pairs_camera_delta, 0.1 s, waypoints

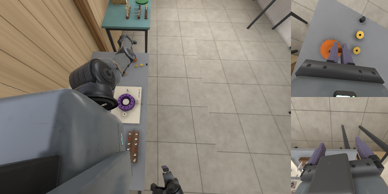R 126 491 594, 0 37 93, 17 91 -37, 94. L -115 -423 1023, 40 26 88, 20 91 -36, 15. Base. Head 80 68. Camera 856, 0 -37 -93

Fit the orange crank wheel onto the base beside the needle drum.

R: position x=+0 y=+0 z=-1 | L: position x=+0 y=-2 z=-32 rotation rx=+3.5 ry=+0.9 rz=+7.4 grip=-14 | base forward=+0 left=+0 turn_left=+0.0 | head pan=-0.1 tilt=+0.0
